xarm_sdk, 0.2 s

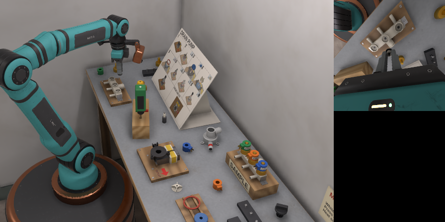R 384 38 122, 0 -1 -100, 80 60 -1, 13. Camera -685 -1194 1112, 60 53 -60, 67 -74 2
arm.set_servo_cartesian([384.0, 37.9, 121.9, -179.6, 0.6, 126.9])
arm.set_gripper_position(97)

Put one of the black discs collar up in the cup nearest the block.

arm.set_servo_cartesian([386.0, 89.0, 96.4, -179.9, 0.1, 130.3])
arm.set_gripper_position(0)
